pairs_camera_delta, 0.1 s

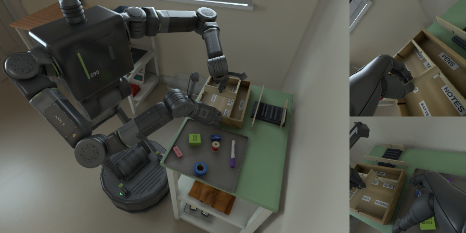R 128 -26 822, 10 -6 99, 92 39 -7, 96, tips 15 -12 123, 21 106 124, 4 106 125, -13 107 122, -28 104 102. L 227 -131 985, 0 66 75, -46 67 -59, 0, tips 16 -40 125, 22 -55 124, 5 -55 126, -10 -40 66, -21 -39 59. Base. Camera 1565, -5 -67 -74

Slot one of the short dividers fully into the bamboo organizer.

R: position x=+0 y=+0 z=+0 | L: position x=-9 y=+2 z=+6 rotation rx=+0.0 ry=-3.1 rz=-2.1 grip=-1 thumb thumb_x=+1 thumb_y=-12 thumb_z=-4 index index_x=-1 index_y=+6 index_z=-2 middle middle_x=+0 middle_y=+5 middle_z=-2 ring ring_x=+0 ring_y=+0 ring_z=+0 little little_x=+0 little_y=+0 little_z=+0 | base forward=+0 left=+0 turn_left=+0.0
